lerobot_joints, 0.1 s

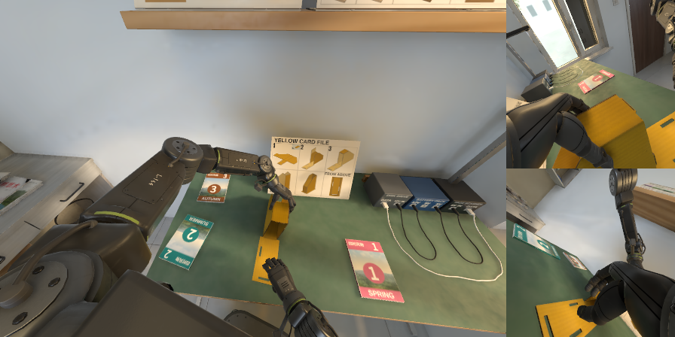R joints -10 30 -55 114 -26 -18 36, 297 43 85, 35 40 -85, 56 64 53, 24, tips 13 21 105, 18 58 105, 3 58 105, -10 58 102, -23 59 92. L joints 79 25 -115 65 -35 48 115, 513 63 142, -30 -8 -95, -18 98 -3, 61, tips 13 3 105, 18 -71 105, 3 -71 105, -10 -70 102, -23 -73 92. Torso joints 840. Base. Head 22 44. Camera 128 30 734, 66 27 -70, 37 -93 0
{"right_j1.pos": -10.0, "right_j2.pos": 29.5, "right_j3.pos": -55.2, "right_j4.pos": 114.0, "right_j5.pos": -25.6, "right_j6.pos": -17.8, "right_j7.pos": 35.8, "right_grip.pos": 30, "right_thumb_x.pos": 12.6, "right_thumb_y.pos": 21.2, "right_thumb_z.pos": 104.6, "right_index_x.pos": 17.8, "right_index_y.pos": 57.8, "right_index_z.pos": 105.0, "right_middle_x.pos": 3.3, "right_middle_y.pos": 57.8, "right_middle_z.pos": 105.2, "right_ring_x.pos": -10.4, "right_ring_y.pos": 58.1, "right_ring_z.pos": 102.2, "right_little_x.pos": -22.9, "right_little_y.pos": 59.4, "right_little_z.pos": 91.9, "left_j1.pos": 78.8, "left_j2.pos": 25.4, "left_j3.pos": -114.8, "left_j4.pos": 65.2, "left_j5.pos": -35.4, "left_j6.pos": 47.8, "left_j7.pos": 115.0, "left_grip.pos": 76, "left_thumb_x.pos": 12.8, "left_thumb_y.pos": 3.0, "left_thumb_z.pos": 105.4, "left_index_x.pos": 17.9, "left_index_y.pos": -70.8, "left_index_z.pos": 105.4, "left_middle_x.pos": 3.5, "left_middle_y.pos": -71.2, "left_middle_z.pos": 105.4, "left_ring_x.pos": -10.2, "left_ring_y.pos": -70.5, "left_ring_z.pos": 102.5, "left_little_x.pos": -22.6, "left_little_y.pos": -73.2, "left_little_z.pos": 91.9, "t1.pos": 840.2, "forward.pos": 0.0, "left.pos": 0.0, "turn_left.pos": 0.0, "pan.pos": 21.9, "tilt.pos": 44.4}

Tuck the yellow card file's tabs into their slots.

{"right_j1.pos": -16.6, "right_j2.pos": 24.8, "right_j3.pos": -49.7, "right_j4.pos": 104.5, "right_j5.pos": -31.7, "right_j6.pos": -7.4, "right_j7.pos": 35.7, "right_grip.pos": 30, "right_thumb_x.pos": 12.6, "right_thumb_y.pos": 21.3, "right_thumb_z.pos": 104.6, "right_index_x.pos": 17.7, "right_index_y.pos": 57.1, "right_index_z.pos": 105.8, "right_middle_x.pos": 3.3, "right_middle_y.pos": 57.8, "right_middle_z.pos": 105.2, "right_ring_x.pos": -10.4, "right_ring_y.pos": 58.2, "right_ring_z.pos": 102.2, "right_little_x.pos": -22.8, "right_little_y.pos": 59.5, "right_little_z.pos": 91.9, "left_j1.pos": 78.5, "left_j2.pos": 25.3, "left_j3.pos": -114.7, "left_j4.pos": 64.8, "left_j5.pos": -35.3, "left_j6.pos": 48.0, "left_j7.pos": 114.7, "left_grip.pos": 57, "left_thumb_x.pos": 10.2, "left_thumb_y.pos": -14.4, "left_thumb_z.pos": 107.3, "left_index_x.pos": 17.8, "left_index_y.pos": -59.4, "left_index_z.pos": 104.5, "left_middle_x.pos": 3.5, "left_middle_y.pos": -68.8, "left_middle_z.pos": 105.2, "left_ring_x.pos": -10.0, "left_ring_y.pos": -66.4, "left_ring_z.pos": 102.3, "left_little_x.pos": -22.0, "left_little_y.pos": -71.7, "left_little_z.pos": 92.2, "t1.pos": 840.1, "forward.pos": 0.0, "left.pos": 0.1, "turn_left.pos": 0.0, "pan.pos": 21.9, "tilt.pos": 44.4}
